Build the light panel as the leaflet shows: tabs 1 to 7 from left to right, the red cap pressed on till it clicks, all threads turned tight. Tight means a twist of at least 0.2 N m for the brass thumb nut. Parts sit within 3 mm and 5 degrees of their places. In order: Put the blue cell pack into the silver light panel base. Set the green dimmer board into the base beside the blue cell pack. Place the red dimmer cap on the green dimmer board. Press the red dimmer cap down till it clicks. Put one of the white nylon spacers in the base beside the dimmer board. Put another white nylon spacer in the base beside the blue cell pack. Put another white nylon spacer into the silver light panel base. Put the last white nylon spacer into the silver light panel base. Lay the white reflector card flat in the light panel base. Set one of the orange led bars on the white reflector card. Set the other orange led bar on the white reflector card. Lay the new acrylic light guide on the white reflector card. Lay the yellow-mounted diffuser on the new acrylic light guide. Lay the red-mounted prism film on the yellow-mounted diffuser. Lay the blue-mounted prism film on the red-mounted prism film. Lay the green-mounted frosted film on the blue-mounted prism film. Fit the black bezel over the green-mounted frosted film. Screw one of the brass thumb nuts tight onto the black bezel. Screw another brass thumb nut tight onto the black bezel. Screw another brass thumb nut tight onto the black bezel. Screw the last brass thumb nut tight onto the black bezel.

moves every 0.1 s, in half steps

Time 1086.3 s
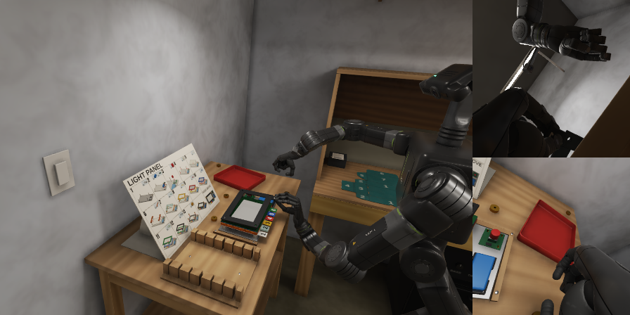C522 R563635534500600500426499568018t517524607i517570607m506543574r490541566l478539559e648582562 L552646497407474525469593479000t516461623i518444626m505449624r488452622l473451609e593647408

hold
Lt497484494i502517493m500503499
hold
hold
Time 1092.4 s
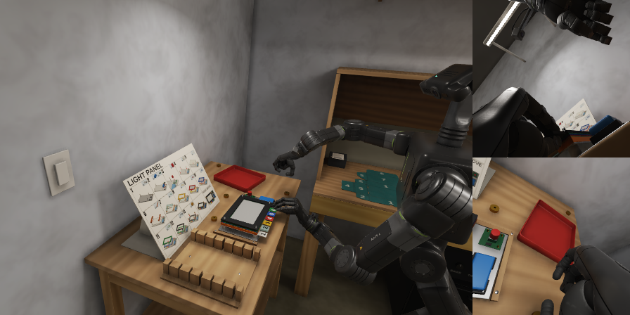C522 R563635535500600500426499568018t517524607i517570607m506543574r490541566l478539559e648582562 L553654497403510522509599493000t514462624i518447625m504447626r488453621l473451609e601651409

hold
L499502498499498498500
L496500499497498497500
L495500496505496491500
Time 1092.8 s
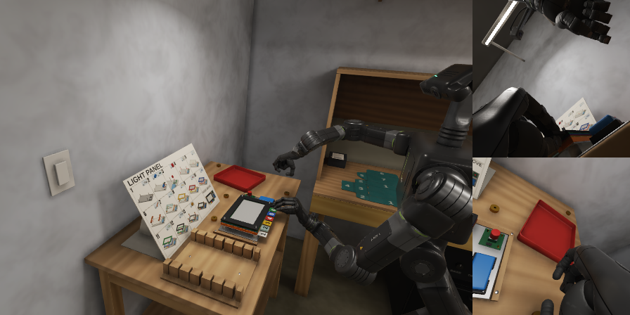C522 R563635534500600500426499568018t517524607i517570607m506543574r490541566l478539559e648582562 L552654497403512521511599493000t514462624i518447625m504447625r488453621l473451609e601651409

L495500496514496487500t503482493r499500500
L496500493513498489500
L496500491503502497500
L498502491489502503500i502513495
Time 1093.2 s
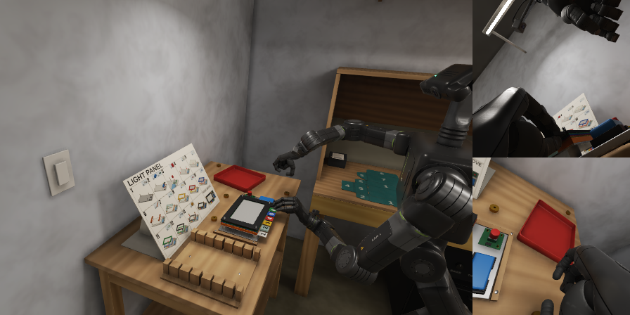C522 R563635535500600500426499568018t517524607i517570607m506543574r490541566l478539559e648582562 L552654497404516522516599498000t514463624i519448625m504447626r487452622l473451609e602651409

L500502494478502504500
L501502496481500503500
L500502500491502504500i498510495r501503499
L500504500503500505500
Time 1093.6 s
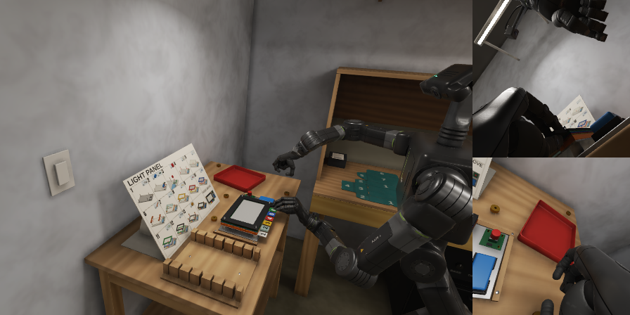C522 R563635534500600501426499568018t517524607i517570607m506543574r490541566l478539559e648582561 L552654497403515521513598489000t516462624i523447625m504447626r487454621l473451609e601651407

L500504500510500509500
L501502498510500507500
hold
hold
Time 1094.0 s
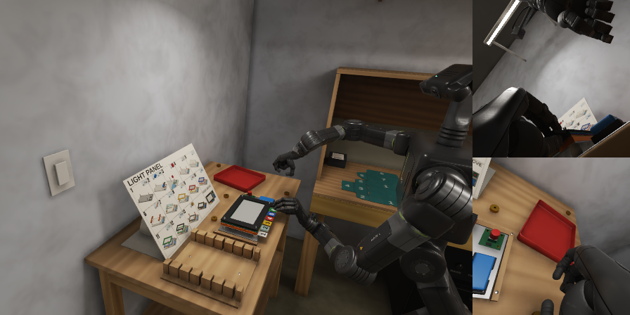C522 R563635534500600500426499568018t517524607i517570607m506543574r490541566l478539559e648582562 L552654497403511522510599494000t516462624i522447625m504447626r487453621l473451609e601651409

hold
L501498498
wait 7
Lt500487495i498508497m500504498
Lt500496499i500502499m500501499r500501500
Lt500501500i500499500m500499500r500499500l500499500
Lt500501500i501499500m500498500r500498500l500498500
Lt500502500i500498500m500498500r500497500l500497500
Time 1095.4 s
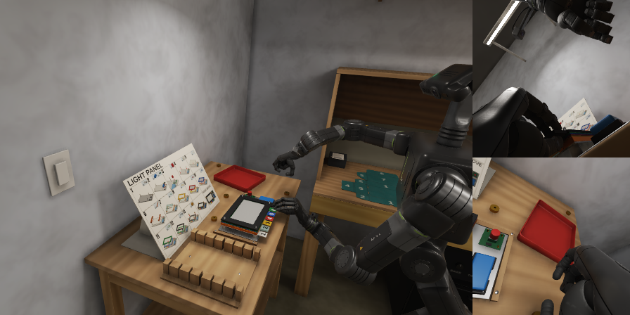C522 R563635534500600500426499568018t517524607i517570607m506543574r490541566l478539559e648582562 L552654497403511522510599494004t516464625i522445625m504445626r487452621l473449609e601651409

Lt500502500i500498500m500497500r500497500l500497500
Lt500506500i500493500m500492500r500493500l500494500
Li500493500m500492500r500488500l500487500
Lt500503500i499494500r500490500
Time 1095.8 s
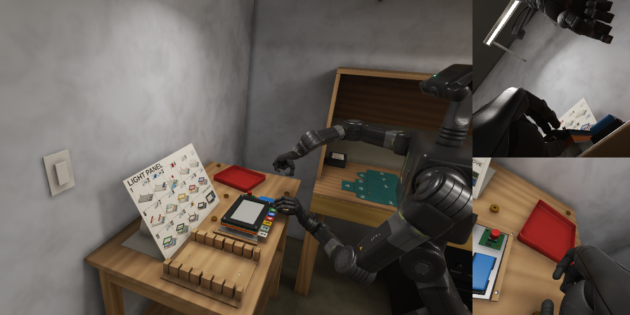C522 R563635534500600500426500568018t517524607i517570607m506543574r490541566l478539559e648582562 L552654497403511522510599494016t515469625i522439625m504437626r487442621l473440609e601651409

Lr500491500l500492500
Ll500497500
hold
L504498495501500498500
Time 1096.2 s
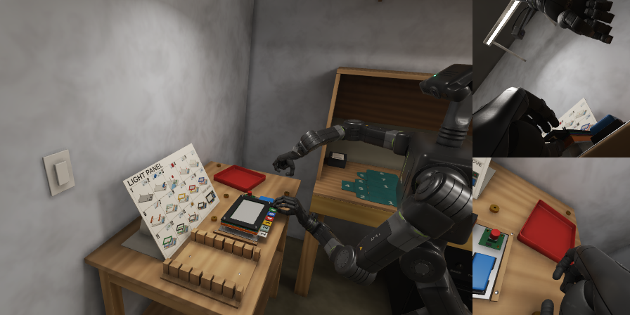C522 R563635534500600500426500568018t517524607i517570607m506543574r490541566l478539559e648582562 L552654497403511522510599494018t515470625i521437625m504436626r487436621l473435609e601651409

L515496492500500492500
L524496488499500483500
L533494486498500477500
L533494486498500479500
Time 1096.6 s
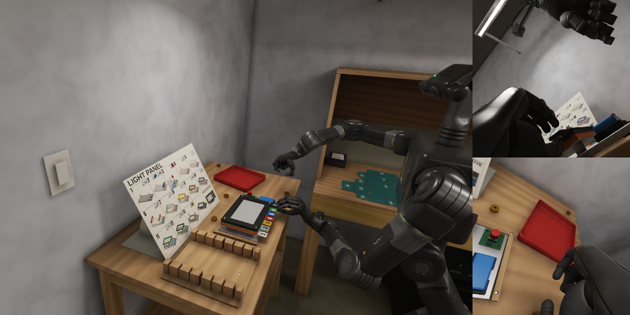C522 R563635534500600500426500568018t517524607i517570607m506543574r490541566l478539559e648582562 L557654495405522522521597493018t515470625i521437625m504436626r487436621l473435609e604652406

L522494489499500487500
hold
L501498498501500498500
hold
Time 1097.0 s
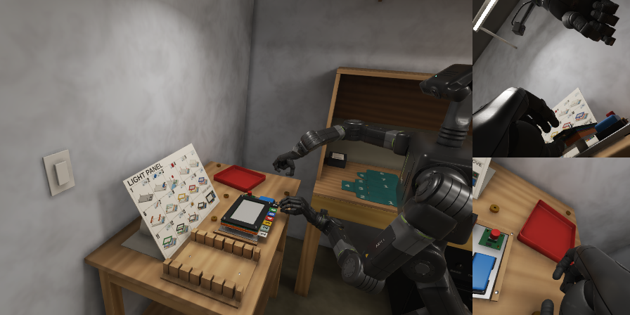C522 R563635534500600500426499568018t517524607i517570607m506543574r490541566l478539559e648582562 L559654495406526522525596492018t515470625i521437625m504436626r487436621l473435609e605653404

hold
Rt500500501i500501503m500500502
Rt501494509i500509512m499502514
Rt501481516i500523517m498513534
Rt501471515i505528513m499542546
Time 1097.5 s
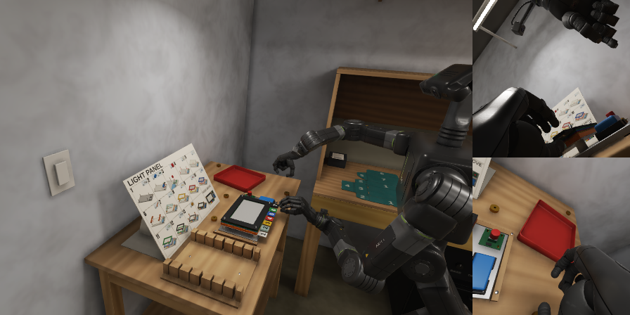C522 R563635534500600500426499568031t518517616i516581620m505545590r490541566l478539559e648582562 L559654495406526522525596492018t515470625i521437625m504436626r487436621l473435609e605653404

Rt498471507i505524504m501554535
Rt499483501i506512500m502548516
Rt498493499i504505499m501524502
Rt499497499m500511500
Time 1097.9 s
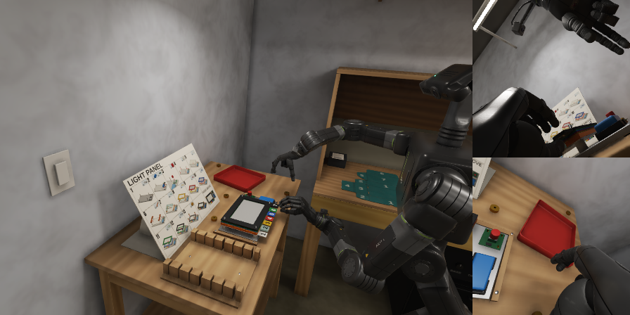C522 R563635534500600500426499568096t516489624i523605624m506602626r490541566l478539559e648582562 L559654495406526522525596492018t515470625i521437625m504436626r487436621l473435609e605653404

Ri501501500
Rt499500500i500499501m500499500
R509512505500498500500t499506501i500490501m500492500 L502478494
R523536515500494500500t499511501i500486501m500489500 L501450490499500498500
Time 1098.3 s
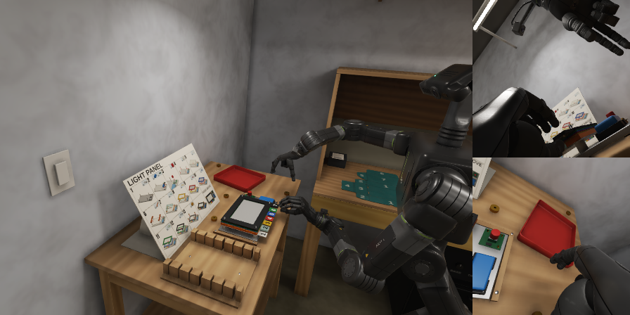C522 R563635535500600500426499567096t515489623i524602625m506602625r490541566l478539559e648583562 L559653495406526522525596492018t515470625i521437625m504436626r487436621l473435609e605653404

R538562527500490500500t500515501i500487500m500488500 L490432468497500487500
R547578534500486500500t500513500i500489500m500488500 L474434437493500471500
R543580533500488500500t500512500i500488500m500488500 L462446406491500458500e484500415
R530572521500492500500t500513500i500488500m500488500 L453458392491500452500e483496410
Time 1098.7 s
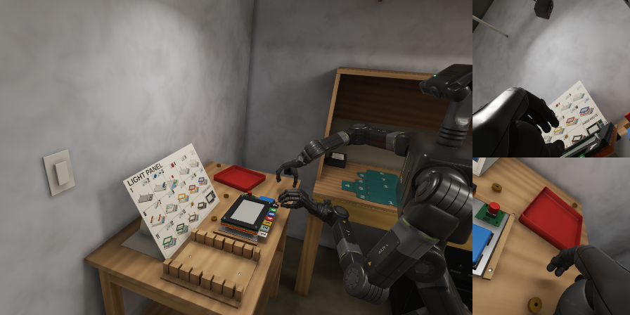C522 R571649541500600500421500562065t515506624i524585625m506587625r490541566l478539559e659589565 L555642484412543520541590488018t515470625i521437625m504436626r487436621l473435609e603654392

R514548508500496500500t500513500i500488500m500488500 L452466389489500449500e481490418
R506522502t500510500i500495500m500495500 L450470389489500449500e477484427
R502504501t500503500i500496500m500495500 L450470389489500449500e466478435
Rt500502500m500497500 L452470389489500449500e458470441
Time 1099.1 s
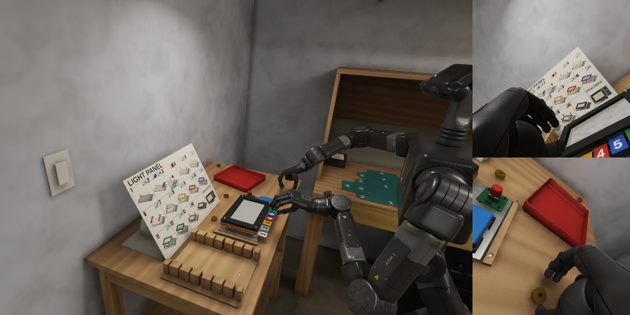C522 R573656542500600500420500560042t515519624i524575625m506577625r490541566l478539559e661591566 L546637463432571516569570482018t515470625i521437625m504436626r487436621l473435609e598651377

Ri500498500m500498500 L449470390488500447500e451464445
Rt501508499i499495499m500496499r500500498l501500499 L449472390488500447500e447456450
Rt500502500i500499500m500498500r500499500l501500500 L449476390488500447500e447452452
Ri500501500m500499500 L451476391488500447500e448450455
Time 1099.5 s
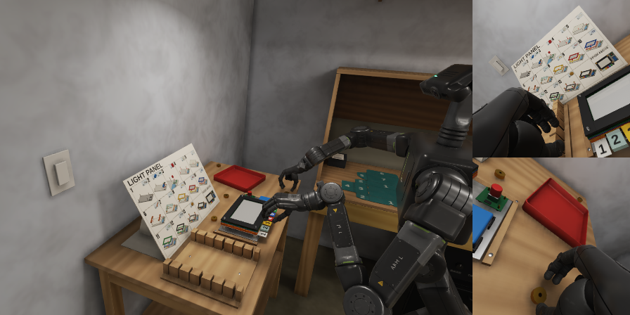C522 R573656542500600500420500560035t515522624i523571625m506573625r490541565l479539559e661591566 L538634444456589510587545478018t515470625i521437625m504436626r487436621l473435609e589643366

Rt499497500r500500501 L451474393488500447500e451448459
Rt500498500 L450476395487500449500
L460492412491500458500
L473518439494500469500
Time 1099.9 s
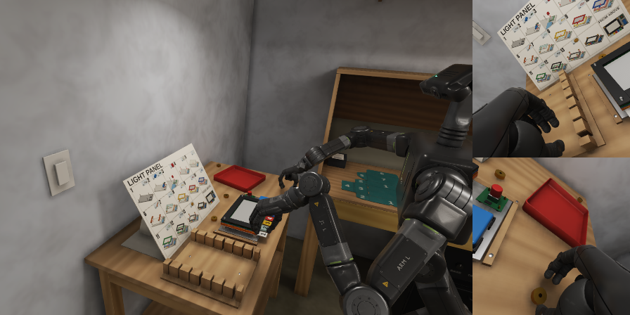C522 R573656542500600500420500560038t515520624i524573625m506573625r490540566l479539559e661591566 L528630421492600502597508476018t515470625i521437625m504436626r487436621l473435609e580634359

L489528466497500482500
L497518487
hold
hold
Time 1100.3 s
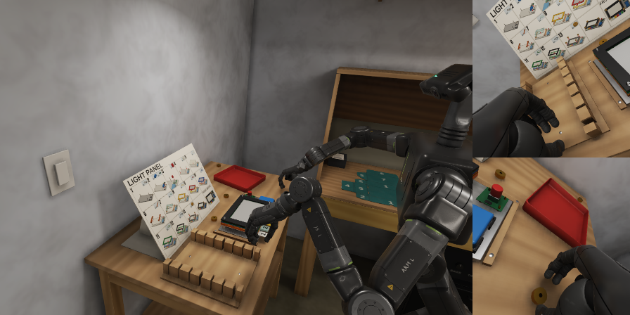C522 R573656542500600500420500560038t515520624i524573625m506573625r490540566l479539559e661591566 L527634417500600500597500475018t515470625i521437625m504436626r487436621l473435609e582633357

hold
hold
R501498498 L501498502
L503498503
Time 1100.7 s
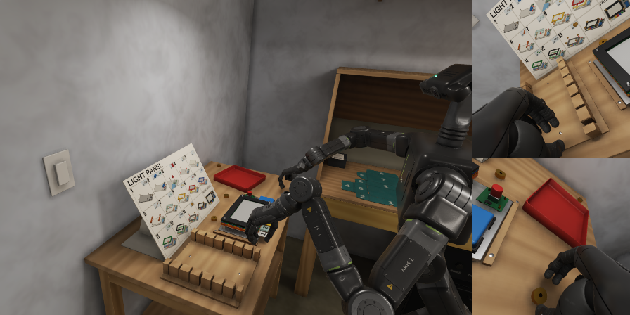C522 R573656542500600500420500560038t515520624i524573625m506573625r490540566l479539559e661591566 L527634417500600500597500476018t515470625i521437625m504436626r487436621l473435609e582633357

hold
hold
hold
R501514502
R503528503
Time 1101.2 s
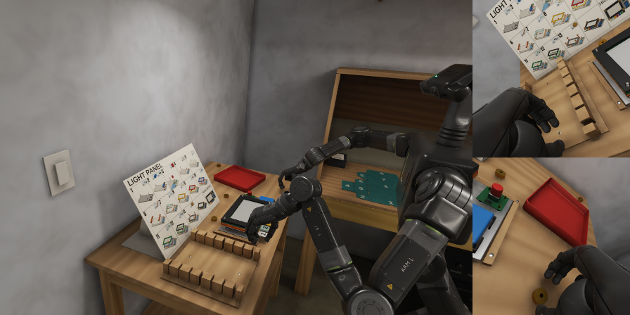C522 R573658542500600500420500560038t515520624i524573625m506573625r490540566l479539559e661592565 L527634417500600500597500476018t515470625i521437625m504436626r487436621l473435609e581633357

R503534503
R504528501e497508497
R502516501
hold
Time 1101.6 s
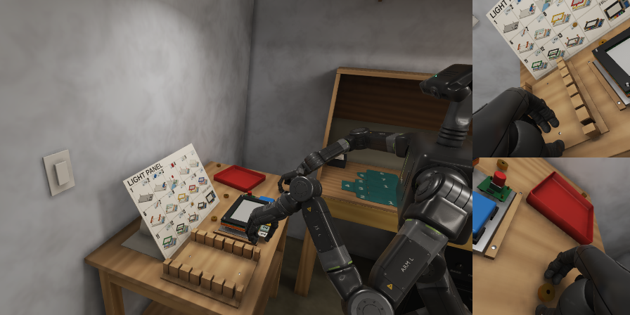C522 R573663543500600500420500560038t515520624i524573625m506573625r490540566l479539559e661594565 L527634417500600500597500476018t515470625i521437625m504436626r487436621l473435609e581633357

hold
Rt500503500i500498500m500497500
Rt500508500i500492500m500492500
Rt500512500i500488500m500488500
Rt500511500i500489500m500490500
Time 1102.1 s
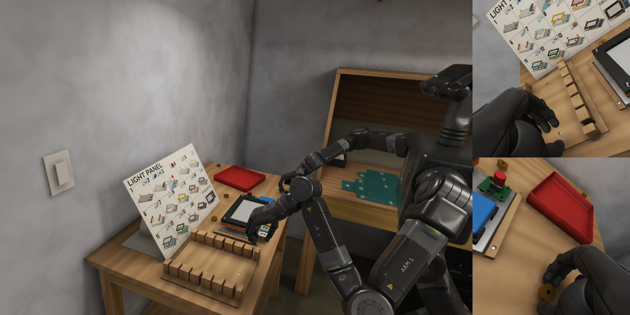C522 R573663543500600500420500560024t515527624i524566625m506565625r490540566l479539559e661594565 L527634417500600500597500476018t515470625i521437625m504436626r487436621l473435609e581633357

Rt500504499i500498499m500498499
Rt501511496i499497498m500496497r500500498l500500498
Rt502518494i498494498m500493496r500500497
Rt501518494i499492498m500491496l500500497
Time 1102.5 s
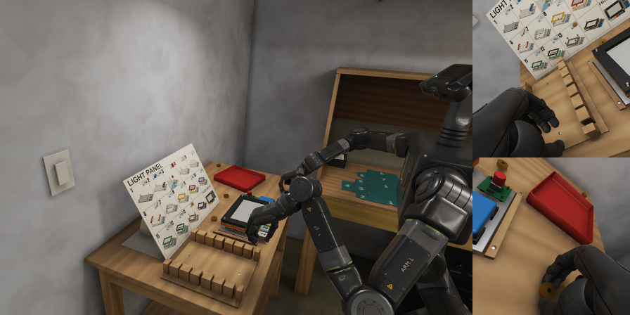C522 R573663543500600500420500560019t516531624i524564625m506564625r490540564l479539558e661594565 L527634417500600500597500476018t515470625i521437625m504436626r487436621l473435609e581633357

Ri499491497m500490496r500500497
Ri499490497r500500497l501500498
Rl501501498
Rt501517495i498492498r500500497l500501498
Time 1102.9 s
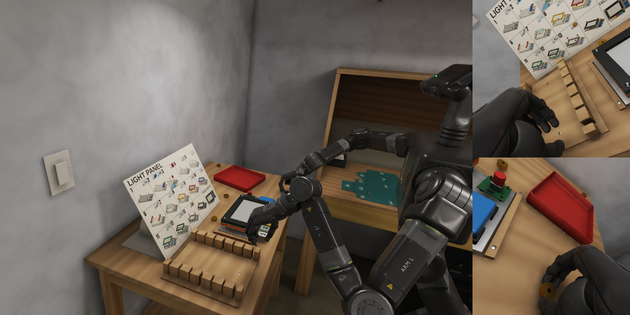C522 R573663543500600500420500560018t515531624i524563625m506564625r491540561l479540555e661594565 L527634417500600500597500476018t515470625i521437625m504436626r487436621l473435609e581633357

hold
Rr499500497l500500498
R501482498500498500500
R499454496500494500500i499491497r500501498l500501498
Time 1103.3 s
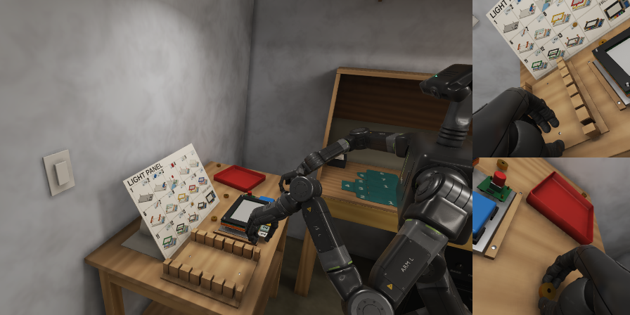C522 R573662543500600500420500560018t515531624i523563625m506563625r490540558l479540553e661593565 L527634417500600500597500476018t515470625i521437625m504436626r487436621l473435609e581633357

R489434480500478500500
R471434455500452500500
R457448432500430500500r499501499l500501499e476468497
R449462422500420500500e465472492
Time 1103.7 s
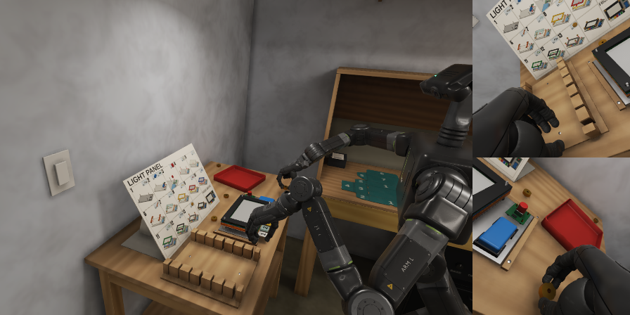C522 R568651535500600500407500536018t515531624i524563625m506563625r490541557l478542551e659588565 L527634417500600500597500476018t515470625i521437625m504436626r487436621l473435609e581633357

R450470420500416500500e458474488
R450474420498414499500t502518494r500502499
R450472420498414501500
R448472419499414502500
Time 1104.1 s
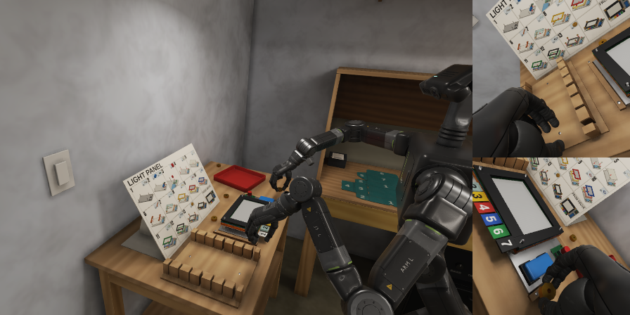C522 R558646520501600500402501480018t515531624i524563625m506563625r490543556l478542551e649584562 L527634417500600500597500476018t515470625i521437625m504436626r487436621l473435609e581633357

R450474420499414502500
R449474422499416502500
R457484430499426502500
R470502444499442502500
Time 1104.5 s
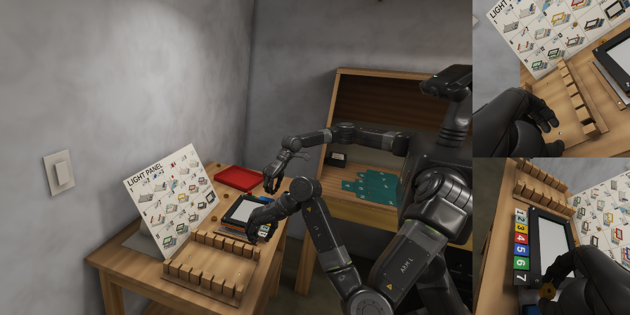C522 R548641505500600500427500432018t515531624i524563625m506563625r490543555l478542551e635586553 L527634417500600500597500476018t515470625i521437625m504436626r487436621l473435609e581633357

R484512467499462502500
R496508486
R501500498
hold
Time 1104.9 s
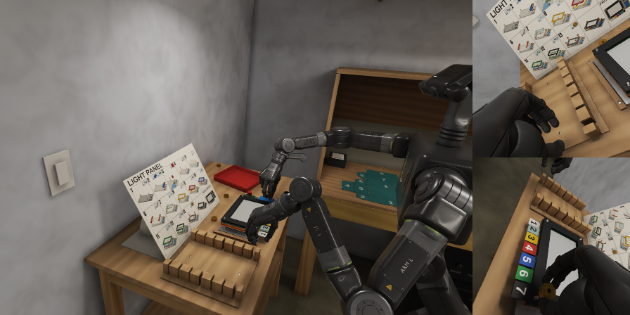C522 R545643500500600500439500421018t515531624i524563625m506563625r490543555l478542551e630589549 L527634417500600500597500476018t515470625i521437625m504436626r487436621l473435609e581633357

R504498501500500500500
R502498501
hold
hold
R504502501
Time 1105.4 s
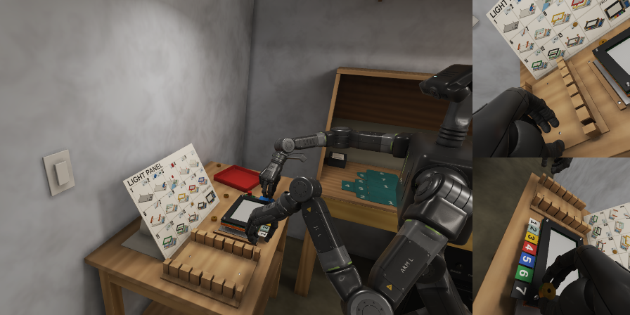C522 R545643500500600500439500421018t515531624i524563625m506563625r490543555l478542551e630589549 L527634417500600500597500476018t515470625i521437625m504436626r487436621l473435609e581633357

R503506503
R505510504
R503510503
R503510503
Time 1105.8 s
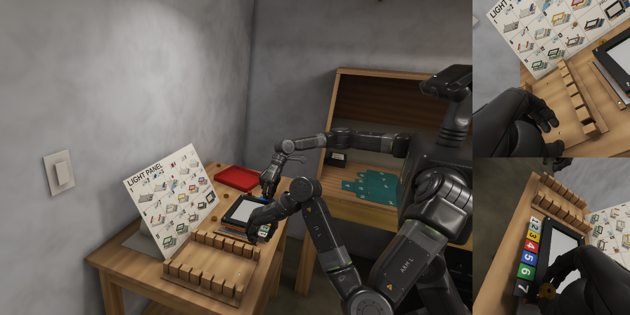C522 R545645501500600500439500421018t515531624i524563625m506563625r490543555l478542551e630590549 L527634417500600500597500476018t515470625i521437625m504436626r487436621l473435609e581633357

R503508503
R503508503
R504508501
R504510501
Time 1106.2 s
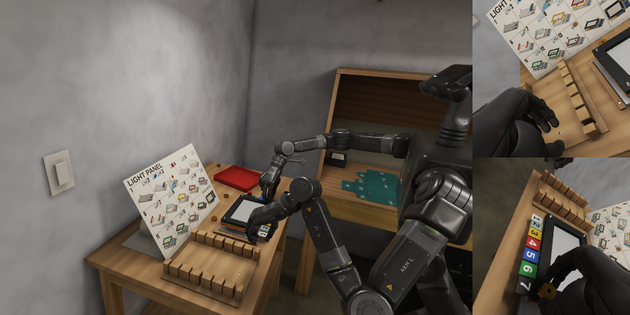C522 R545647501500600500439500421018t515531624i524563625m506563625r490543555l478542551e630591549 L527634417500600500597500476018t515470625i521437625m504436626r487436621l473435609e581633357

R502510501e497500497
R502510501
R502508501
hold
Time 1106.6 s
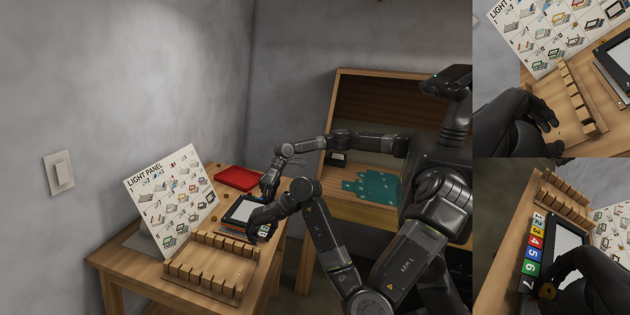C522 R545650501500600500439500421018t516530624i524563625m506563625r490543555l478542551e630592548 L527634417500600500597500476018t515470625i521437625m504436626r487436621l473435609e582633357

R502498501
hold
hold
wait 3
R502498501500530500500
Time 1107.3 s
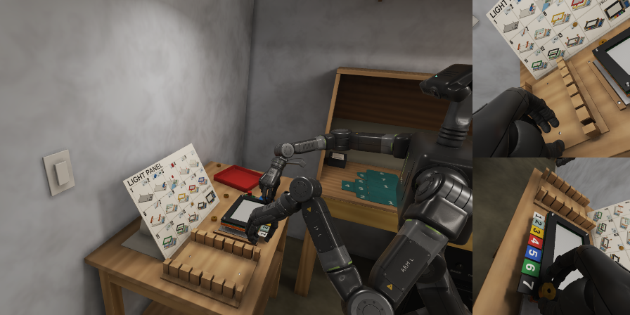C522 R545649501500600500439500421018t516530624i524563625m506563625r490543555l478542551e630592548 L527634417500600500597500476018t515470625i521437625m504436626r487436621l473435609e581633357

R504498501500558500500t502523492i499490497m499489496
R504498501500576500500t502525491m499488496
R504500499500578500500t502524492e513494512
R504500499500580500500t501517495i498493498m500490497e512532503
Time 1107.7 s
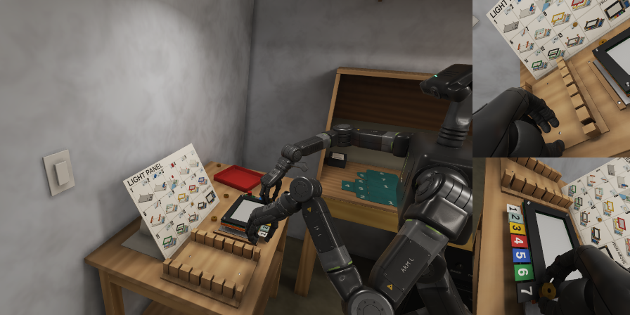C522 R546649501500600500412500453017t515531624i525563625m506564625r490543555l478542551e633587552 L527634417500600500597500476018t515470625i521437625m504436626r487436621l473435609e582633357

R502500499500582500500t501518494i498492498m500489496e508564492
R502500501500594500500t503522492i498490497m500487495e494570476
R502500501500612500500t503524491i498489497m499486494
R502500499500624500500t503525490i498489496
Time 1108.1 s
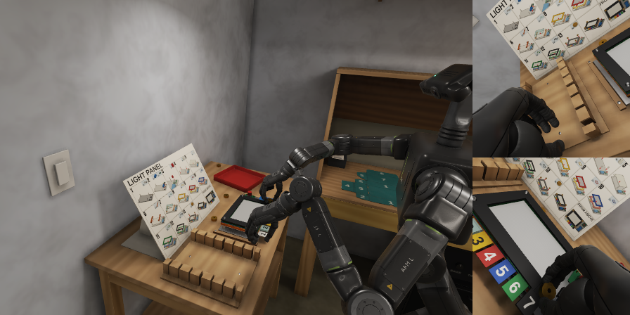C522 R546649501500600500400500503017t515531624i524562625m507564626r490543555l478542551e632599548 L527634417500600500597500476018t515470625i521437625m504436626r487436621l473435609e581633357

R502500499500626500500t503522492i498490497
R502500501500626500500t501510497i499496499m500494498
R502498501501626498500t500499500i500501500m501500500e432516402
R504498499501594498500t500499500m501501500
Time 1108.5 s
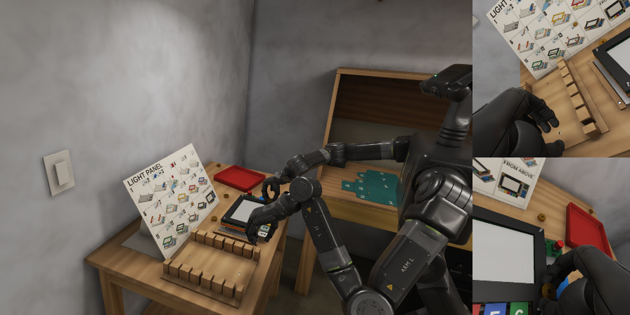C522 R545649500499600499435500576018t514530624i524562625m506564625r490543555l478542551e620604532 L527634417500600500597500476018t515470625i521437625m504436626r487436621l473435609e581633357

R504498499502550499500t501499500i500502500m500502500
R506500500t501498500i500503500m500502500
R506500502501502498500t500496500i500504500m500503500
R492498506504496501500t500495500i500505500m500504499r500498504l501498503
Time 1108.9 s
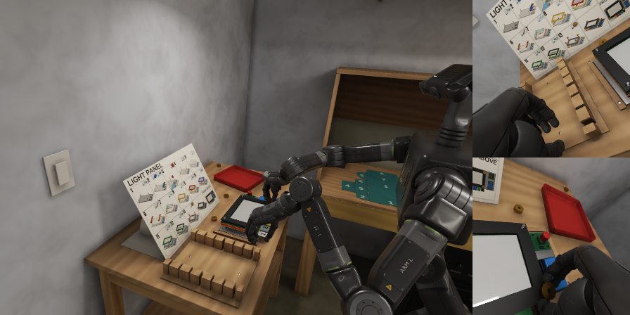C522 R545650500499600500462500593024t515528624i524566625m507568626r490543555l478542551e617604527 L527634417500600500597500476018t515470625i521437625m504436626r487436621l473435609e581633357

R472496513512490503500r500499503l500499503
R466496519513488504500m500501500r500498507l500499504
R471498523507486504500r500499504l500499502
R484498527501488502500l501497504
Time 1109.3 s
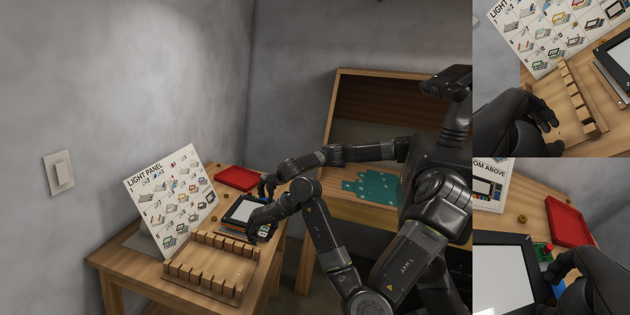C522 R540649503497600506456493589034t516521624i524570625m507570626r490541562l478541555e616603526 L527634417500600500597500476018t515470625i521437625m504436626r487436621l473435609e581633357

R494498529500488500500t500504500r500500502l501498503
R503498528500488500500t499505500r500500502l501499503
R512498524500486500500r500500502
R519498520500486500500t495504499r500500502
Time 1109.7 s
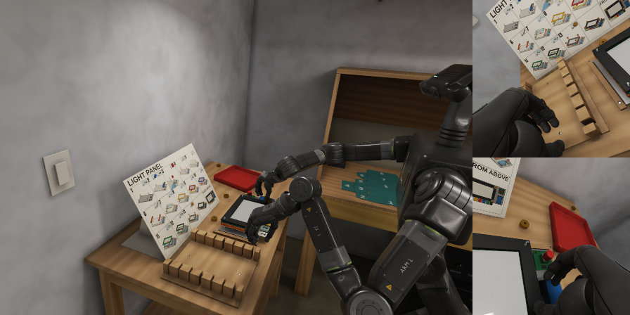C522 R538649508496600506448493585030t520525625i524570625m507570626r490541564l479538558e618602530 L527634417500600500597500476018t515470625i521437625m504436626r487436621l473435609e581633357

R528500512500486500500t493501499r500500502l500501501
R531500502500486500500e519498528
R529500492500486500500t493495500
R522500481500486500500t495492501
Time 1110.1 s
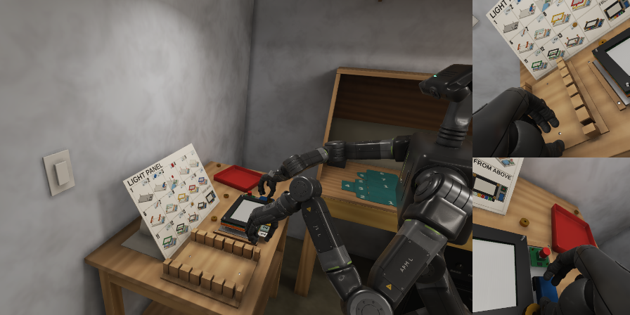C522 R542649509495600506441492581024t514531623i524570625m507570626r490541566l479539559e622602536 L527634417500600500597500476018t515470625i521437625m504436626r487436621l473435609e581633357

R516502473499486498500t497491502
R506502471499486498500t500489502
R496502470498486499500t503488502
R487500472500486500500t506490502
